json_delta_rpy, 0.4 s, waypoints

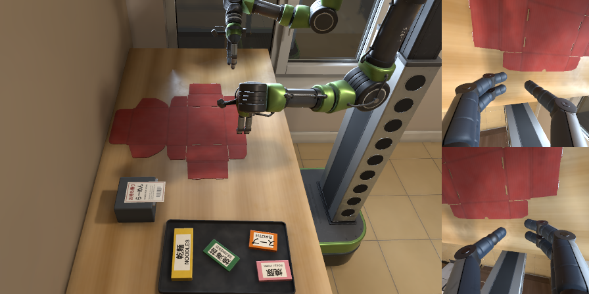R 439 -179 169, 0 24 -97, 0 -97 -24, 30, tips 0 -24 146, 12 23 147, -12 23 147. L 436 177 171, 0 -25 -97, 0 -97 25, 29, tips 0 24 145, 12 -22 146, -12 -22 146. Base. Camera 575 1018 928, -6 -69 -72, -100 5 3

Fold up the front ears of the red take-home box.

{"right": {"position": {"x": -0.3, "y": 0.0, "z": -98.2}, "thumb": {"thumb_x": 0.0, "thumb_y": -0.3, "thumb_z": 0.1}, "index": {"index_x": 0.0, "index_y": -0.7, "index_z": -0.4}, "middle": {"middle_x": 0.0, "middle_y": -0.7, "middle_z": -0.4}}, "left": {"position": {"x": 0.2, "y": 0.0, "z": -97.9}, "thumb": {"thumb_x": 0.0, "thumb_y": 0.0, "thumb_z": -0.3}, "index": {"index_x": 0.0, "index_y": -0.4, "index_z": 0.1}, "middle": {"middle_x": 0.0, "middle_y": -0.4, "middle_z": 0.1}}, "base": {"forward": 0.1, "left": -0.1, "turn_left": 0.0}}
